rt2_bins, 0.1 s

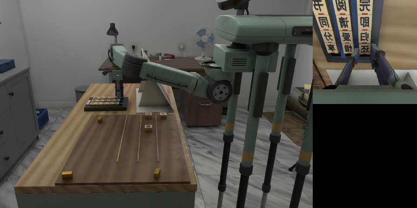R 686 -309 46, 0 3 -100, 4 -100 -3, 29. Base. Camera 488 1073 508, -1 -94 -35, -100 1 0

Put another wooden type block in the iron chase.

0 129 128 127 127 128 128 161 128 128 128
